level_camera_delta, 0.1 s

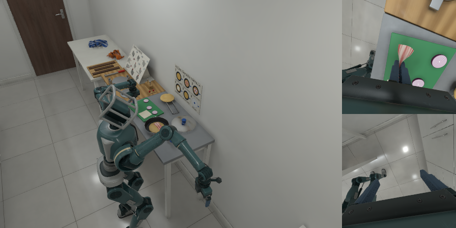R 186 1256 780, 0 100 0, 39 0 -92, 110. L -333 1366 1821, -1 100 0, 80 1 60, 3. Base. Camera 1439, 0 64 77, 100 -1 0

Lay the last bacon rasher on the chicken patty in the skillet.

R500500500 L500500500500500500497
